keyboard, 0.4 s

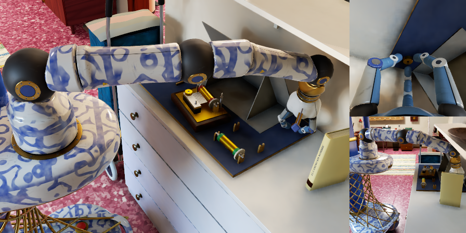R 381 771 859, 8 96 27, -57 -18 80, 29, tips 0 -22 147, 19 12 146, -19 11 147. Base. Camera 801, 2 66 75, 100 -3 0

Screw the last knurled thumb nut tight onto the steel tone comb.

> x13 thumb 0 5 0 index -5 -3 0 middle 5 -3 0
